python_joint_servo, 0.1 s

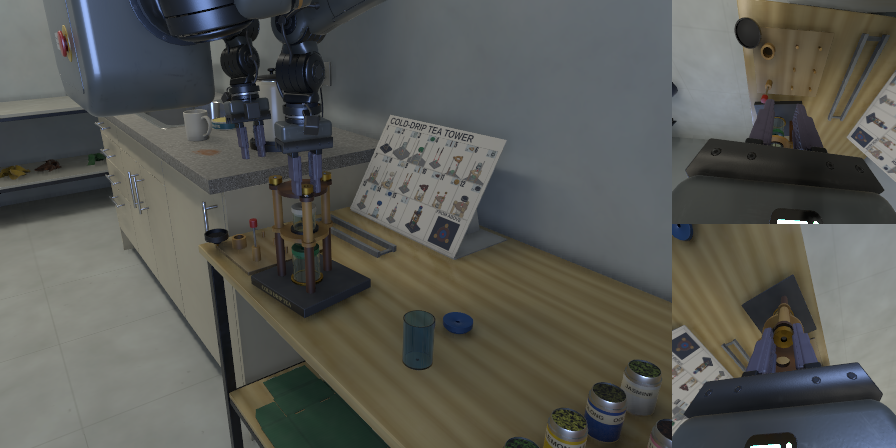R joints 101 15 -111 136 -70 -5 127, 263 -66 1009, 0 0 -100, -99 16 0, 27. L joints 108 64 -124 141 -63 -5 67, 294 236 1006, -1 -17 -98, 100 -9 0, 28. Torso joints 498. Base. Camera -192 -880 1312, 50 78 -38, 84 -55 -2
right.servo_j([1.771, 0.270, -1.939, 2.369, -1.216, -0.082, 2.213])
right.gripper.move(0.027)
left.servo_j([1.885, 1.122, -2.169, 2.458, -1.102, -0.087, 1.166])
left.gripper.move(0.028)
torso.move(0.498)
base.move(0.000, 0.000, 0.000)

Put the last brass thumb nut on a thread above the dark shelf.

right.servo_j([1.754, 0.281, -1.924, 2.368, -1.235, -0.085, 2.618])
right.gripper.move(0.022)
left.servo_j([1.882, 1.120, -2.170, 2.456, -1.098, -0.090, 1.165])
torso.move(0.499)
